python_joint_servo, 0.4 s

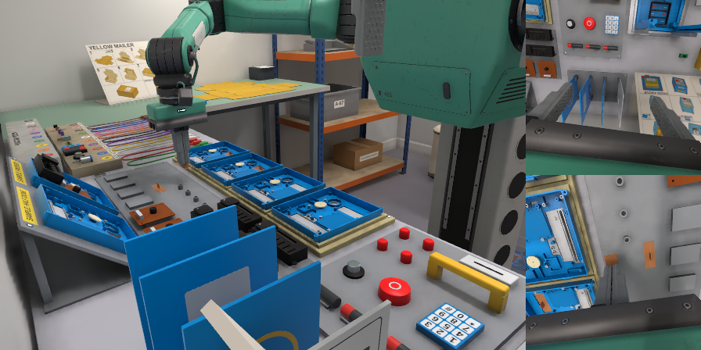R joints 97 48 -108 108 -89 77 -38, 556 -233 49, 0 0 -100, 99 13 0, 0. L joints 115 61 -94 101 -74 105 -138, 545 365 293, 0 0 -100, 0 100 0, 110. Torso joints 563. Camera 755 533 307, -42 -83 -37, -88 47 -5
right.servo_j([1.699, 0.832, -1.880, 1.885, -1.559, 1.340, -0.658])
right.gripper.move(0.000)
left.servo_j([2.013, 1.059, -1.647, 1.765, -1.295, 1.830, -2.408])
left.gripper.move(0.110)
torso.move(0.563)

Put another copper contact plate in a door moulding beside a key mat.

right.servo_j([1.697, 0.745, -1.855, 2.065, -1.585, 1.354, -0.388])
